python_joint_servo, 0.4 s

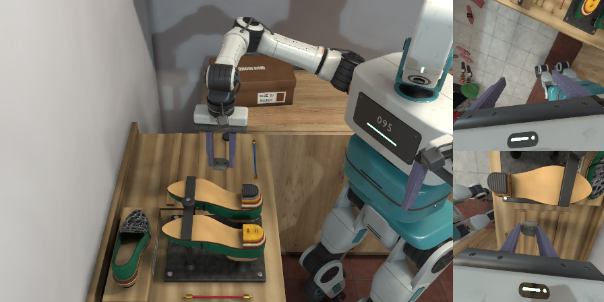R joints 111 43 -96 94 -74 97 -4, 478 -217 1039, 0 0 -100, 82 -57 0, 42. L joints -5 133 39 102 -40 104 -144, 322 301 1220, 0 0 -100, 0 -100 0, 128. Torso joints 346. Camera 908 565 1857, -37 -65 -66, -87 49 0
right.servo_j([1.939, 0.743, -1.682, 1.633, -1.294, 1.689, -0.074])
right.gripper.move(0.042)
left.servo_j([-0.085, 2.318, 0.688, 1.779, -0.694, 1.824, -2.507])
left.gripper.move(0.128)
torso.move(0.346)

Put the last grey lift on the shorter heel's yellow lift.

right.servo_j([1.962, 0.420, -1.618, 1.429, -1.232, 1.732, 0.014])
right.gripper.move(0.033)
left.servo_j([-0.085, 2.317, 0.687, 1.780, -0.694, 1.823, -2.507])
